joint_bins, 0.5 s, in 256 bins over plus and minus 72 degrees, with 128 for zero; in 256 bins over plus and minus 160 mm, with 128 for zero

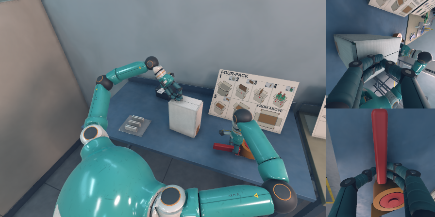R joints 114 80 -65 101 -84 96 -160, 547 -277 894, 9 -3 -100, 87 48 7, 16, tips 0 -16 145, 12 17 147, -12 17 147. L joints 134 74 -70 95 -50 68 -26, 536 60 1079, 12 -69 -71, 11 -70 70, 0, tips 0 6 144, 12 -2 145, -12 -2 145. Torso joints 322. Base. Camera -61 -374 1624, 56 53 -64, 65 -76 -5

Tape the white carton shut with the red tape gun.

121 143 139 132 133 101 144 2 128 127 129 128 127 128 128 127 127 128 128 128 128 128 128 128 0 128 128 128 128 128 128 128 128 128 128 128 128 128
